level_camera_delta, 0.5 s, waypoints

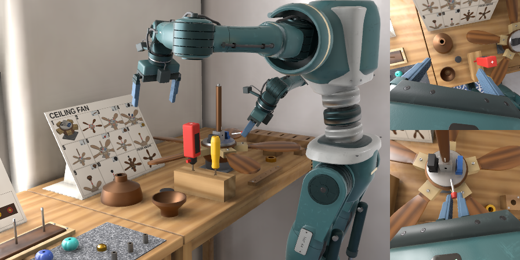R 177 433 1767, -47 81 35, 36 -18 92, 12. L -122 255 1452, -18 94 30, 86 0 51, 110. Base. Camera 1358, 0 23 97, 100 1 0

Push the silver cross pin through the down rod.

R480517483492524528488 L500500500500500500501
